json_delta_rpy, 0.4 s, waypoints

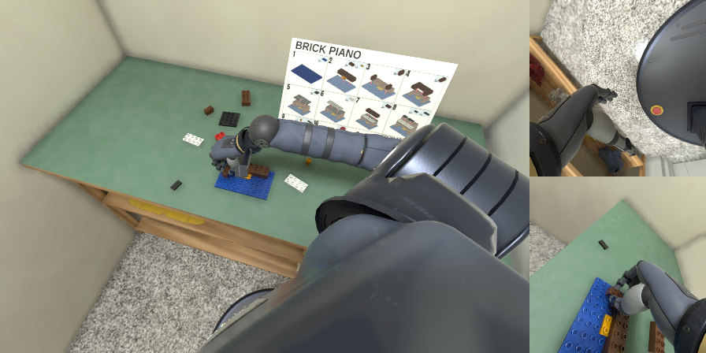R 465 -241 833, 4 1 -100, 88 48 4, 2, tips 16 35 124, 17 60 125, 7 45 63, -10 43 56, -22 42 50. L 32 270 460, -72 -21 -66, -53 -44 72, 96, tips 15 12 123, 21 -106 124, 4 -106 125, -13 -107 122, -28 -104 102. Base. Head -43 58. Camera 100 -48 1435, 39 -36 -85, -69 -73 0

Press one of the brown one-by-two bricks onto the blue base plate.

{"right": {"position": {"x": 0.8, "y": -0.5, "z": -4.3}, "rotation": {"roll": -0.1, "pitch": -0.2, "yaw": -0.2}, "grip": 0.00, "thumb": {"thumb_x": 1.7, "thumb_y": 15.1, "thumb_z": -5.4}, "index": {"index_x": 1.9, "index_y": -15.5, "index_z": -5.5}, "middle": {"middle_x": 0.0, "middle_y": 0.0, "middle_z": -0.1}, "ring": {"ring_x": -0.3, "ring_y": -0.6, "ring_z": 0.1}, "little": {"little_x": 0.4, "little_y": 0.0, "little_z": -0.1}}, "left": {"position": {"x": 0.1, "y": 0.1, "z": 0.0}}}
